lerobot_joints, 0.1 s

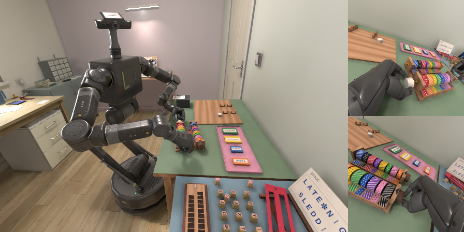R joints 49 56 -54 98 75 -51 11, 506 -231 40, -11 24 -97, 91 42 0, 0, tips 14 36 124, 16 58 125, 6 44 74, -10 40 66, -21 39 59. L joints 48 44 -94 128 -23 -63 153, 391 24 38, 34 -77 -54, -91 -41 0, 15, tips 15 -24 124, 15 -64 125, 7 -45 62, -10 -42 56, -22 -41 51. Torso joints 262. Base. Camera 699 -814 547, -34 82 -46, 93 35 -6
{"right_j1.pos": 49.2, "right_j2.pos": 56.4, "right_j3.pos": -53.7, "right_j4.pos": 98.0, "right_j5.pos": 74.9, "right_j6.pos": -51.3, "right_j7.pos": 11.5, "right_grip.pos": 0, "right_thumb_x.pos": 14.4, "right_thumb_y.pos": 35.8, "right_thumb_z.pos": 123.8, "right_index_x.pos": 15.8, "right_index_y.pos": 58.0, "right_index_z.pos": 125.1, "right_middle_x.pos": 6.4, "right_middle_y.pos": 43.7, "right_middle_z.pos": 74.2, "right_ring_x.pos": -9.8, "right_ring_y.pos": 40.3, "right_ring_z.pos": 66.0, "right_little_x.pos": -21.3, "right_little_y.pos": 39.2, "right_little_z.pos": 59.4, "left_j1.pos": 47.6, "left_j2.pos": 44.4, "left_j3.pos": -93.5, "left_j4.pos": 128.0, "left_j5.pos": -23.0, "left_j6.pos": -63.2, "left_j7.pos": 153.3, "left_grip.pos": 16, "left_thumb_x.pos": 15.3, "left_thumb_y.pos": -24.4, "left_thumb_z.pos": 124.4, "left_index_x.pos": 15.0, "left_index_y.pos": -64.1, "left_index_z.pos": 125.4, "left_middle_x.pos": 6.5, "left_middle_y.pos": -44.7, "left_middle_z.pos": 62.5, "left_ring_x.pos": -9.9, "left_ring_y.pos": -41.9, "left_ring_z.pos": 56.2, "left_little_x.pos": -21.8, "left_little_y.pos": -41.3, "left_little_z.pos": 50.9, "t1.pos": 262.3, "forward.pos": 0.0, "left.pos": 0.0, "turn_left.pos": 0.0}

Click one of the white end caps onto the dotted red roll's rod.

{"right_j1.pos": 49.1, "right_j2.pos": 56.3, "right_j3.pos": -53.8, "right_j4.pos": 98.5, "right_j5.pos": 74.2, "right_j6.pos": -51.3, "right_j7.pos": 12.5, "right_grip.pos": 0, "right_thumb_x.pos": 15.6, "right_thumb_y.pos": 39.7, "right_thumb_z.pos": 122.8, "right_index_x.pos": 16.9, "right_index_y.pos": 54.0, "right_index_z.pos": 124.1, "right_middle_x.pos": 6.3, "right_middle_y.pos": 43.7, "right_middle_z.pos": 71.2, "right_ring_x.pos": -9.8, "right_ring_y.pos": 40.3, "right_ring_z.pos": 63.1, "right_little_x.pos": -21.3, "right_little_y.pos": 39.2, "right_little_z.pos": 56.4, "left_j1.pos": 48.8, "left_j2.pos": 43.8, "left_j3.pos": -93.5, "left_j4.pos": 127.3, "left_j5.pos": -21.1, "left_j6.pos": -62.1, "left_j7.pos": 151.8, "left_grip.pos": 0, "left_thumb_x.pos": 16.0, "left_thumb_y.pos": -37.8, "left_thumb_z.pos": 121.4, "left_index_x.pos": 17.0, "left_index_y.pos": -51.3, "left_index_z.pos": 121.5, "left_middle_x.pos": 6.5, "left_middle_y.pos": -44.8, "left_middle_z.pos": 62.4, "left_ring_x.pos": -10.4, "left_ring_y.pos": -41.5, "left_ring_z.pos": 56.9, "left_little_x.pos": -21.3, "left_little_y.pos": -40.8, "left_little_z.pos": 51.2, "t1.pos": 262.3, "forward.pos": 0.1, "left.pos": -0.2, "turn_left.pos": 0.0}
